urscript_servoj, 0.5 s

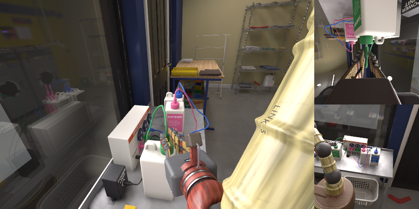R joints -56 26 36 89 -69 89 -28, 509 246 256, 60 -78 -18, 79 62 -2, 14. Torso joints 296. Camera 383 574 539, 39 -81 -44, -91 -41 -5
servoj([-0.9742, 0.4620, 0.6318, 1.5503, -1.2086, 1.5527, -0.4821])
rq_move(228)
set_torso([0.296])

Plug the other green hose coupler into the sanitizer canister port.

servoj([-0.9733, 0.4715, 0.6365, 1.5499, -1.2039, 1.5434, -0.4829])
rq_move(255)
